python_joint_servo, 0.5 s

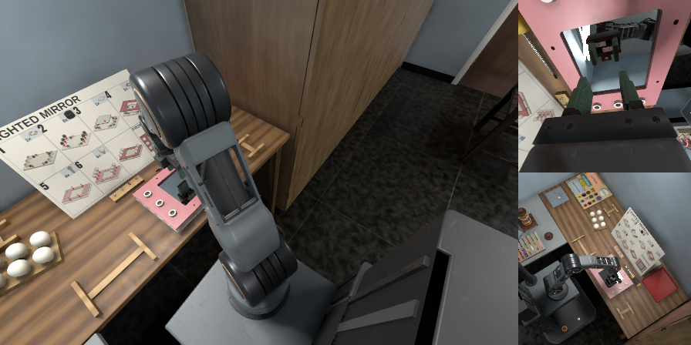R joints 17 23 113 0 45 74, 457 -122 871, -1 0 -100, -100 1 1, 44. Torso joints 435. Base. Head -55 53. Camera -17 106 1454, 35 -50 -80, -82 -57 0
arm.servo_j([0.297, 0.397, 1.968, -0.003, 0.782, 1.285])
arm.gripper.move(0.044)
torso.move(0.435)
base.move(0.000, 0.000, 0.000)
head.move(-0.959, 0.921)

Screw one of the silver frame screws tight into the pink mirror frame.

arm.servo_j([0.239, 0.468, 1.878, 0.003, 0.796, 0.983])
arm.gripper.move(0.017)
head.move(-0.957, 0.921)
